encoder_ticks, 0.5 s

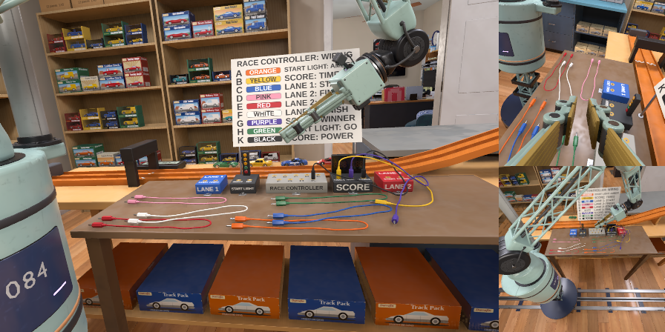R joints -34 57 85 22 90 16, 490 465 190, -82 -11 -56, -14 99 0, 20. Torso joints 200. Base. Camera 514 -308 303, -17 95 -25, 99 16 -7
1658,2695,3021,2295,3077,2227,20,200,0,0,2048

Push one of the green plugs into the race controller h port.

1659,2721,3015,2295,3058,2218,20,200,0,0,2048
